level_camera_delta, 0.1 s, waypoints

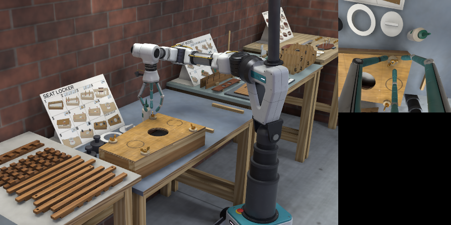R -80 821 2086, 1 100 -1, 85 -1 53, 46, tips 0 -29 199, 25 15 200, -26 15 200. Base. Camera 971, 0 37 93, 100 -1 0

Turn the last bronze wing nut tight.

R474500492500421501499t500500500i500500500m501499500 B499500500
